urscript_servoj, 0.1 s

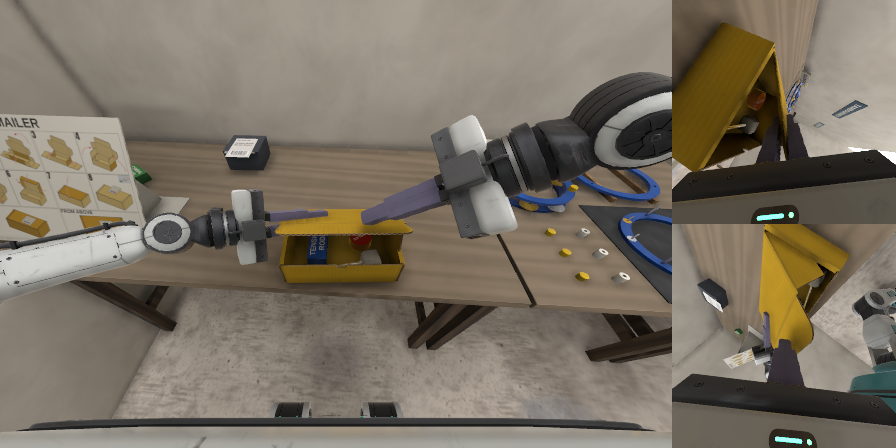R joints 107 64 -96 131 108 -44 136, 385 -55 997, 21 71 -67, -89 -15 -44, 0. L joints 62 61 -85 118 119 -9 70, 468 32 902, 38 -88 -28, 58 0 81, 11. Torso joints 286. Base. Head 0 49. Camera 148 0 1252, 66 0 -75, 0 -100 0
servoj([1.8648, 1.1084, -1.6684, 2.2939, 1.8862, -0.7743, 2.3689]) # right
rq_move(255) # right
servoj([1.0902, 1.0594, -1.4807, 2.0654, 2.0853, -0.1645, 1.2262]) # left
rq_move(233) # left
set_torso([0.286])
set_base([0.000, 0.000, 0.0000])
set_head([0.0001, 0.8542])

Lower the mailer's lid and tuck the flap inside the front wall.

servoj([1.8254, 1.1199, -1.7088, 2.3633, 1.7692, -0.7133, 2.4405]) # right
servoj([1.0620, 1.0579, -1.4602, 2.0624, 2.0898, -0.1640, 1.1995]) # left
rq_move(255) # left
set_base([0.000, 0.000, -0.0001])
